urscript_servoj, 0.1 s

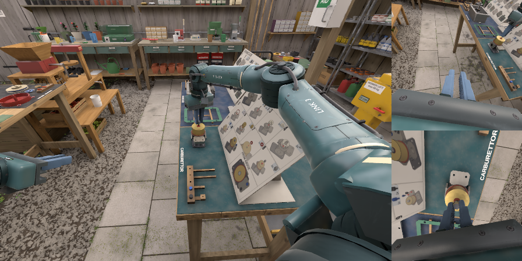R joints 97 34 -112 49 -73 80 -163, 612 -339 118, 0 0 -100, 8 100 0, 12. L joints 44 47 -38 115 -117 59 5, 531 127 192, 58 -58 -57, -71 -71 0, 12. Torso joints 434. Base. Camera 105 -42 513, 69 -39 -61, -49 -87 0
servoj([1.6932, 0.5856, -1.9621, 0.8492, -1.2771, 1.3959, -2.8468]) # right
rq_move(228) # right
servoj([0.7643, 0.8134, -0.6687, 2.0050, -2.0446, 1.0298, 0.0806]) # left
rq_move(227) # left
set_torso([0.434])
set_base([0.000, 0.000, 0.0000])

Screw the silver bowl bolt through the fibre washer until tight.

servoj([1.6832, 0.5785, -1.9645, 0.8427, -1.2815, 1.3900, -2.8454]) # right
rq_move(255) # right
set_base([0.000, 0.000, -0.0001])
